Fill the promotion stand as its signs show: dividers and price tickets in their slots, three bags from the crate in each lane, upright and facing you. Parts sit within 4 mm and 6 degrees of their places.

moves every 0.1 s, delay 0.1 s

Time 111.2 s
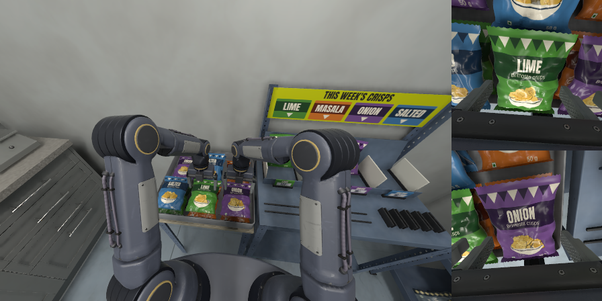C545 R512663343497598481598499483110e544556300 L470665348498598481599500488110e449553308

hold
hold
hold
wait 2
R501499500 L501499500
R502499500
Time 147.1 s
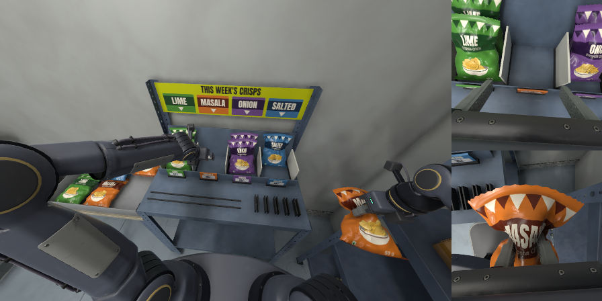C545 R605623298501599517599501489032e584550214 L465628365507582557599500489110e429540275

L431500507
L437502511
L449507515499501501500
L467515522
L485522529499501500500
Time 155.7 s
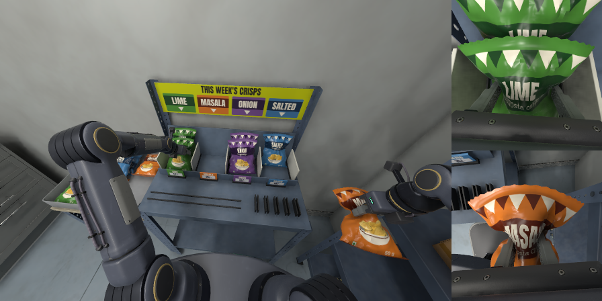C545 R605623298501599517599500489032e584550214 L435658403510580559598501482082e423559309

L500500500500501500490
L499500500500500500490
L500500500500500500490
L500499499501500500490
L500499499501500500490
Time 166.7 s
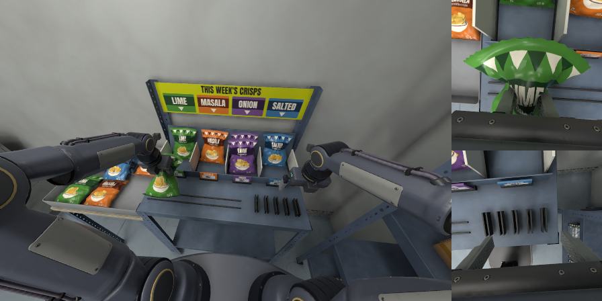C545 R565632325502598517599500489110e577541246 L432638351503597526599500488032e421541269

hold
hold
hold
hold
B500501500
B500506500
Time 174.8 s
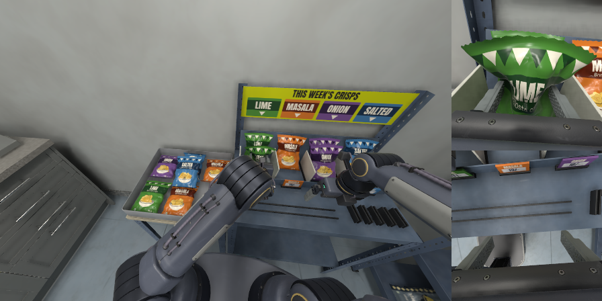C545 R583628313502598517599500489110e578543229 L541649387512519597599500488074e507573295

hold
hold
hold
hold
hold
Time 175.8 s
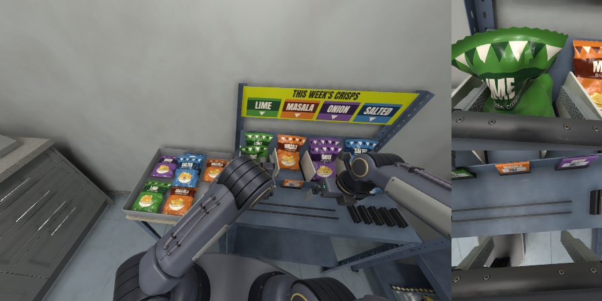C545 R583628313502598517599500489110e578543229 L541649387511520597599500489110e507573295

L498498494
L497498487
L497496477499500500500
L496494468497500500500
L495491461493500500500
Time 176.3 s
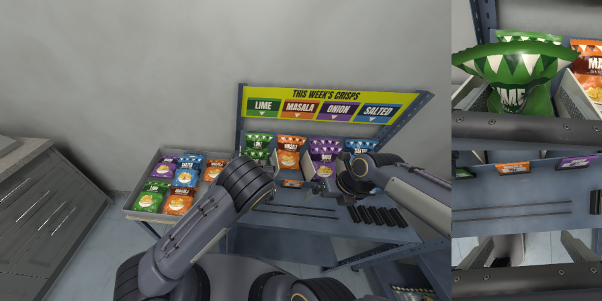C545 R583628313502598517599500489110e578543229 L540648381511521597599500489110e506571293

L494488459488500501500e481469477
L495484465482500502500
L496480473477499503500
L497476481473499503500
R497500500 L498474484472500503500
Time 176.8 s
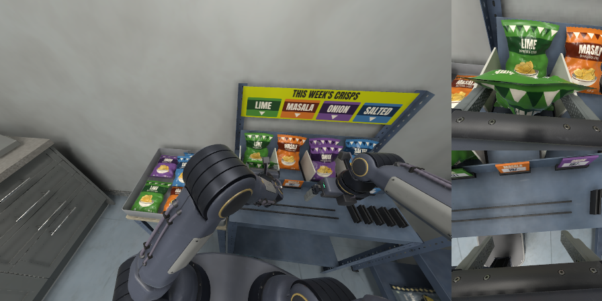C545 R583628313502598517599500489110e578543230 L538640364509548587599501490110e494554284

R487503504499500500500 L496475486472501502500
R474506510498500500500 L490479486473501502500
R459511516497500500500 L476490488475501503500
R449514520496500500500 L461502490478501503500
R444515522496499500500 L447514493481500502500
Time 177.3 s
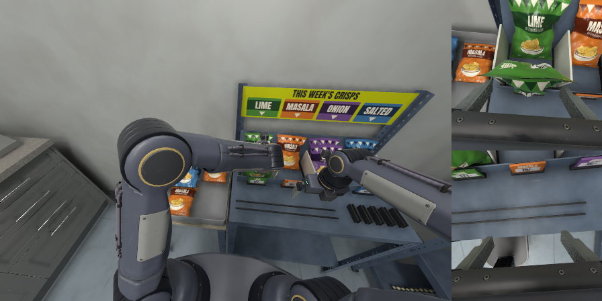C545 R571632318501599514599500489110e578541237 L532631357506583556599501488110e469546291

R442515523496499501500 L439520495484500502500
R441516523496499501500 L436523495485501502500
R442515523496499501500 L436523495485501502500
R443515523496499501500 L436522495485501502500
R443516523496499501500 L436522494485501503500
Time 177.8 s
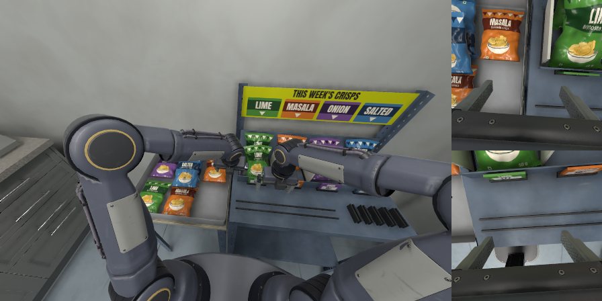C545 R542640331501600506600500490110e571541264 L500642355504595530599500487110e448545295

R441516523496499500500 L435522494485501503500
R442516523496499500500 L436522495485501502500
R443515522496499501500 L437522495485501502500
R443516523496500501500 L436522495485501503500
R443516523496500501500 L438521495485501503500
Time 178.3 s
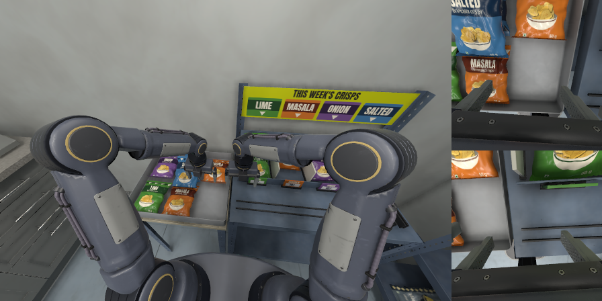C545 R512649343500600497600499492110e553548289 L467654353500600503599500485110e433548298

R443516525496499501500 L439520494485501502500
R452516529496499501500 L450516495488500502500
R464516534496499501500 L464511496492500502500e487512511
R480516543496499501500 L481506498495500501500
R493515550497499501500
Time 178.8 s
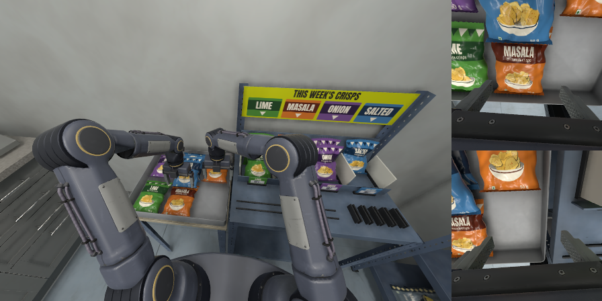C545 R487658359500599489600499493110e534566307 L442663351497598482599500484110e425555303

R502512545497500501500 L501499499
R504508534498500501500
R504504520
hold
hold
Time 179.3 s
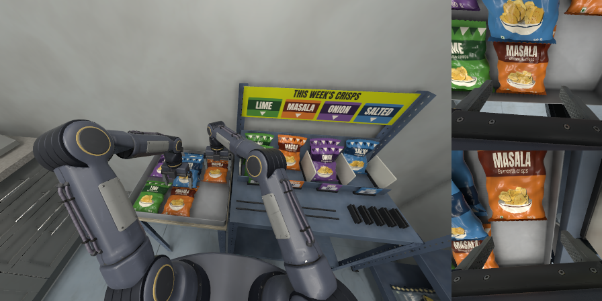C545 R487663377499599484600500494110e527588319 L441663350497598481599500484110e424555304

hold
hold
hold
R502499499 L503499499
hold
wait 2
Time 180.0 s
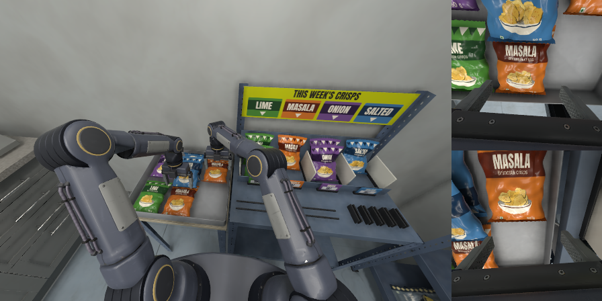C545 R488663377499599485600500494110e527588319 L442663351497598481599500484110e424555304

R501499498
B500505500
B500517500
B500532500
B501546500
B501555500
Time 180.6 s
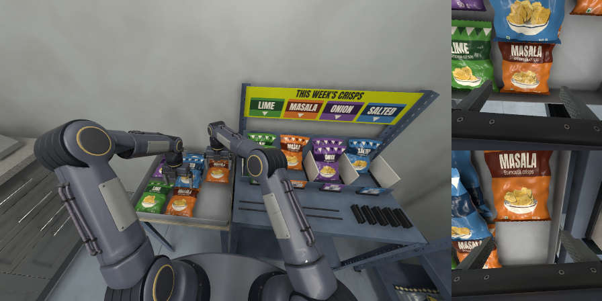C545 R487663377498599485600501494110e525587320 L441663351497598481599500484110e422555304

L499500500 B501560499
B501560499
B501554500
B500544500
B500531500
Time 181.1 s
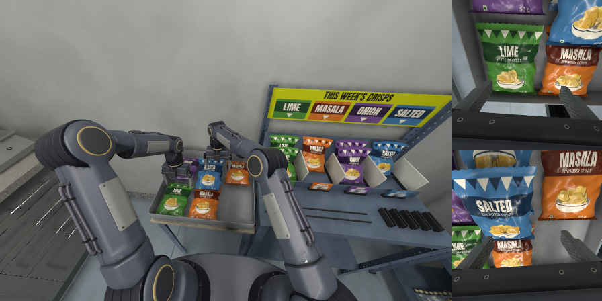C545 R488663377499599485600500494110e528587319 L442663351497598481599500484110e425555304

B500517500
hold
hold
hold
hold
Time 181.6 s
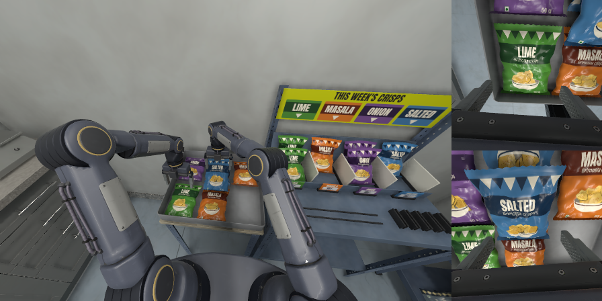C545 R488663377499599485600500494110e527587319 L442663351497598481599500484110e424555304

R497503486 L501502514
R496507471499500500500 L504504531501500500500
R492511455499501500500 L507508549
R489514445498501500500 L508510561501500500500
R489517445498501500500 L508511567502500500500
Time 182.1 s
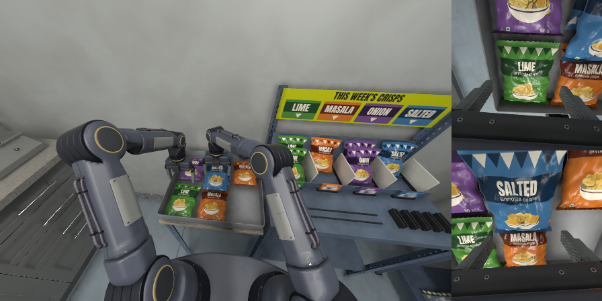C545 R486666366499599484600500493110e529580316 L443665363497598482599500484110e426561312

R491520451 L508512570
R495521466 L508514565502501500500
R498518481499500500500 L507517555502501500500
R500511492 L505518538
L503517520
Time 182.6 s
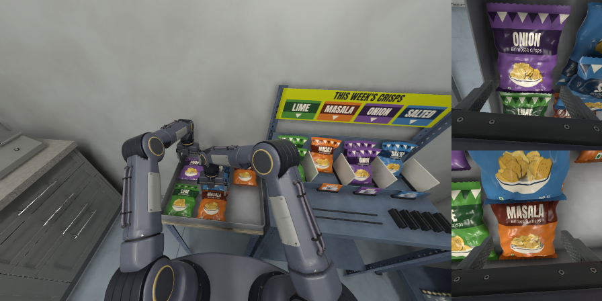C545 R482676346499598482600500492110e527573311 L447672396498599483599500483110e437587333

L501510507
hold
L500499499
L501499499501500500500
hold
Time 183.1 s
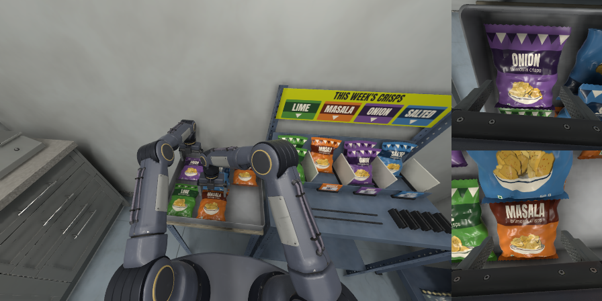C545 R481677346499598481600500492110e527573311 L447677402497599484599500483110e439596336

hold
R502493513504501500500
R503486529508501500500
R505477546512501499500
R507474556515502499500
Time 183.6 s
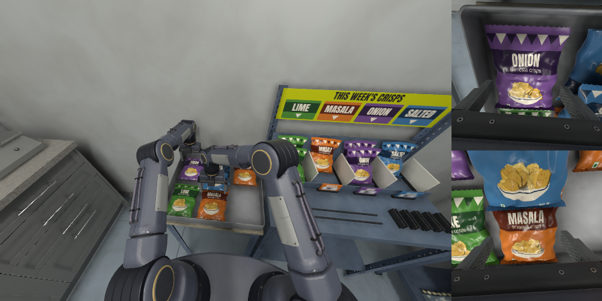C545 R482674352499599487600500491110e527573311 L448677402498599485599500483110e439595336

R507477557516502499500
R506484550514501499500
R504495534510501499500
R503504520506501499500
R501506507
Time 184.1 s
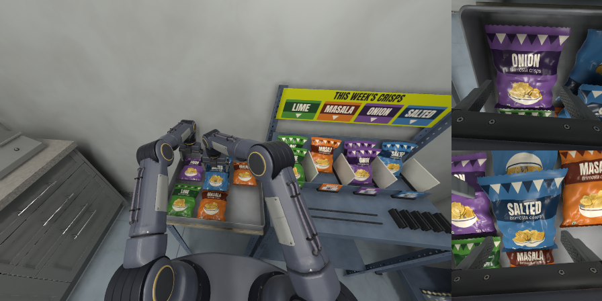C545 R485665377501600510599500489110e525575312 L448677402498599485599500483110e439595336

hold
hold
hold
R501506500504498499500 L500502500500499500500
R501514501507497499500 L499505500500498500500
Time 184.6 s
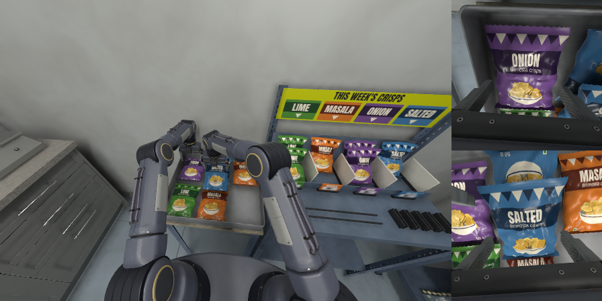C545 R485667379502599512599500488110e524577313 L448677402498599485599500483110e439595336

R501520503507497499500 L498509500500497500500
R501520505505498499500 L498512501500497500500
R501520507503499499500 L499519501500497500500
R501519507 L500526500
R502519507 L500529499
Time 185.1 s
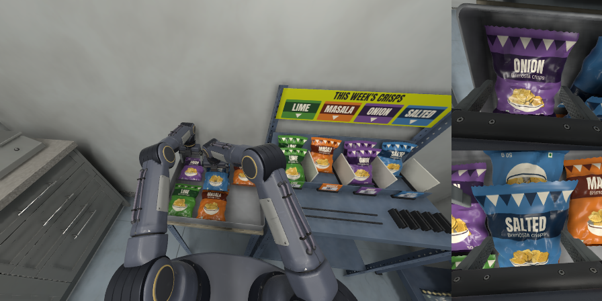C545 R485676382503598521600498492110e521579313 L446683403498599484599500488110e439600338

R502518506 L500528499
R501514505 L500523498
R501511504500500500490 L501517498501500501490
R501506502501500500490 L501509498501500501490
R501503500500500501490 L501506498500500500490
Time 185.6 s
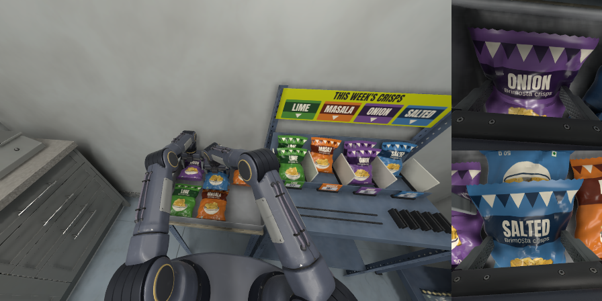C545 R485685386503598521600498492110e520587317 L446696403498599485599500488110e440608339

L500504498
R501500499500500500500 L500504498499500500490
R501500499500500500490 L500504497499500500490
R500499499500500500490 L501504497500500500490
R500500499500500500490 L501503497500500501490
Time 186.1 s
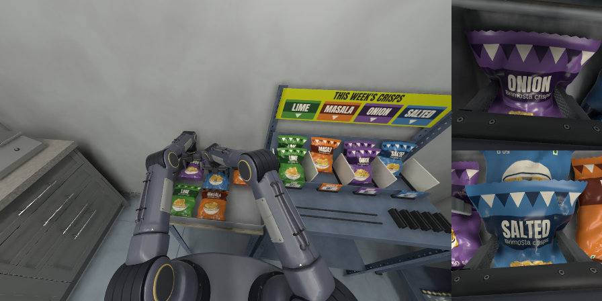C545 R485686386503598522600499492090e520587317 L446696403499599485599500489091e440609340

R500500499500499500490 L501503497500500501490
R501500499500500500490 L500504498500500500490
L500504498500500500490
R501499499501500500490 L500504498499500500490
R500500500501500500490 L501503497499500500490
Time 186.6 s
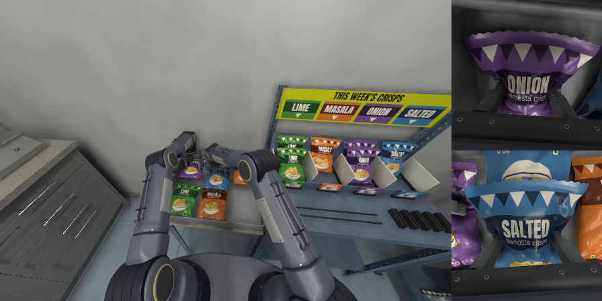C545 R485686386503598521600499492082e520587317 L446696403498599485599500489068e440609340

R500500500500500500490 L501504497500500500490
R500500499500500500490 L501504497500500500490
R501500499500500500490 L500504497500500500490
R501500499500500500490 L500505497499501500490
R501500499500500500490 L500505497499501501490
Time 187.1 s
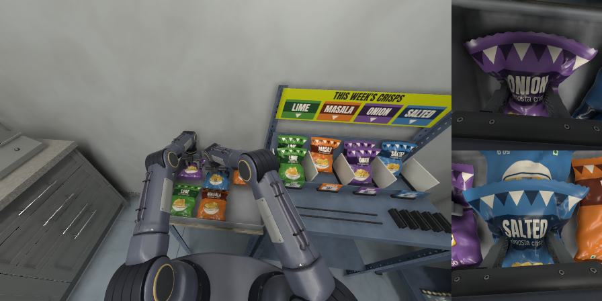C545 R485685386503597522600499492062e520587317 L446696403499599485599500489055e440608340

R500500499500500500490 L501505497500500501490
R500500499500500500490 L501505497500500500490
R500500499500500500490 L500505497499500500490
R501500499500500500490 L500505497499500500490
R501501499500500500490 L500505497500500500490
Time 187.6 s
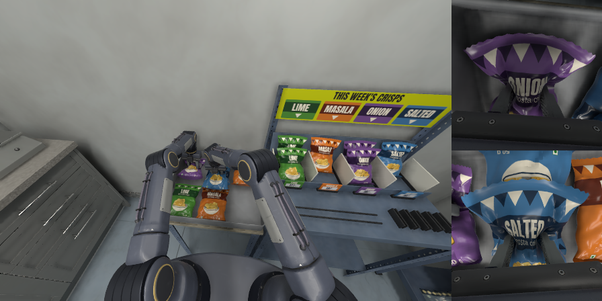C545 R485685386503598522600499492044e520587317 L446696404498599485599500489041e440609340

R501501499500500500490 L500505497500500500490
R501501499500500500490
hold
R500500499 L501505497499501500492
R500497499 L501502497
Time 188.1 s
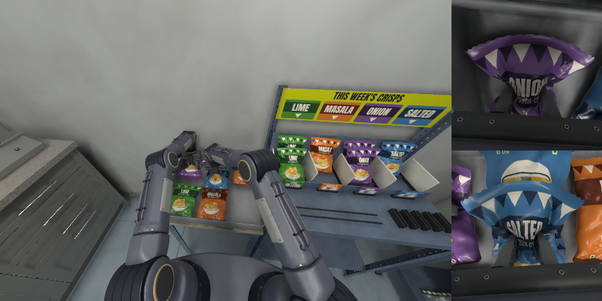C545 R485685386503597522600499492032e520587317 L446695404499599485599500489036e440609340

R500491500 L500496497500500501500
R501480499500500500507 L500484497
R501468499 L501471498500500500500
R500455498 L501457498
R502450497 L501449498
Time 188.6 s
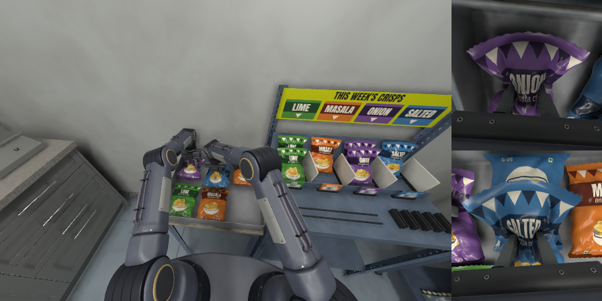C545 R486678386503597522600498492031e521582314 L446689403498599485599500489032e440604338

R509452493 L501445498
R519459486e522471488 L502446498
R533467476499500500500e531464482 L509450495502500500500
R545476467 L519457489504500500500
R552481461 L533466482507500500500e500457479
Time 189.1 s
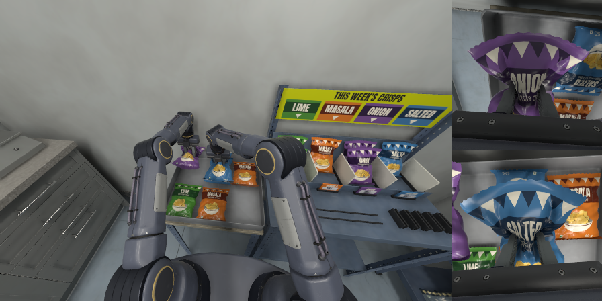C545 R493656380503598522600499492031e531566307 L448663402499599486599500489032e440589334

R555483459499501500500 L546474476510500499500
R555484459 L555480472512500498500
R555484459499501500500 L558481471513500498500
R555484459499501500500 L559482470514500498500
R556484459498501500500 L560482469514500498500
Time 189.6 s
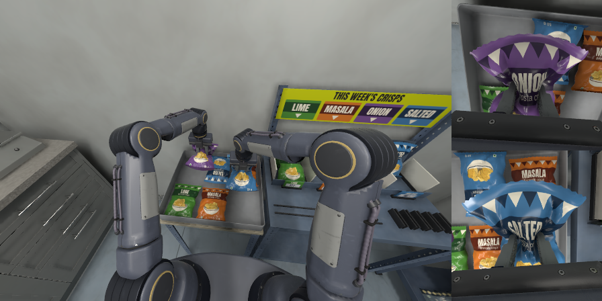C545 R520647360503598521600499491031e551548289 L470650391500600504599500489032e442565320

R556484459 L558482470514500498500
R555484460 L558481470513500499500
R554484460499501500500 L558481470513500499500
R554484460 L557482471513500498500
R554483459499501500500 L558482470514500498500
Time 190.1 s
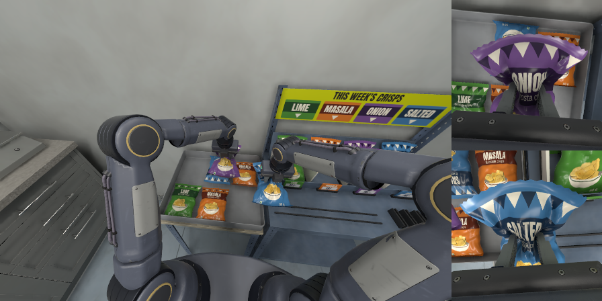C545 R545640341502598520600499491031e569541264 L498642377503596526599500489032e452551305

R553484460 L557481470513500498500
R553484460499501500500 L557481470513500498500e531494478
R550485463 L553482472513500499500
R542487468 L545485476511500499500
R532490476499500500500 L533488482508500499500
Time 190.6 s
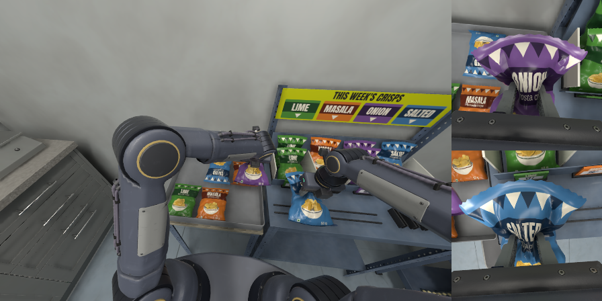C545 R575631319502598519599500489031e578542236 L530631360506586550599500488032e468546292

R516494488 L516494491504500499500
R504497496
L499499500
R499499499
hold
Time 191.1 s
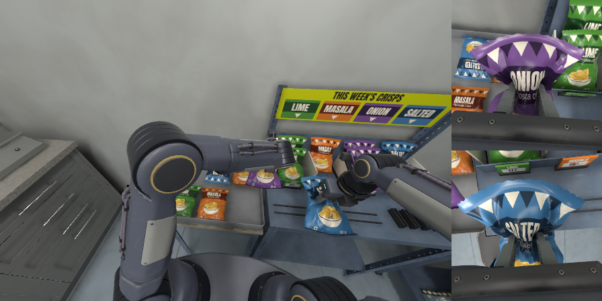C545 R584628312502598518599500489031e578543228 L539628356507582557599500489032e474546288

B500497500
B500492500
B500483500
B500475500
B500467500
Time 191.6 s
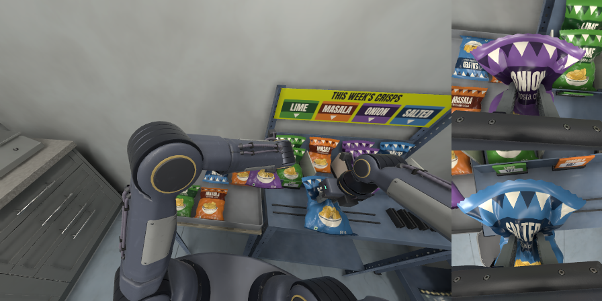C545 R584628312502598518599500489031e579543228 L540628356507582557599500488032e475546288

B500459500
B500452500
B500446500
B501441500
B501435500
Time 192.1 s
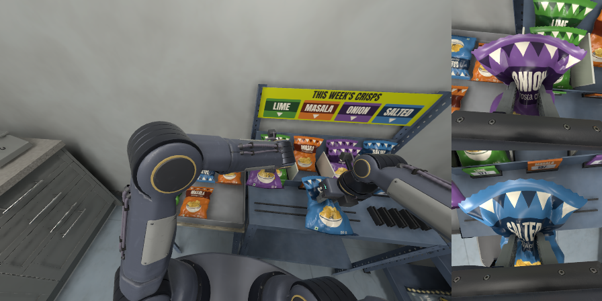C545 R584628312502598518599500489031e581543228 L540628356507582557599500488032e477546288

B500432500
B500430500
B500427500
B500426500
B500425501
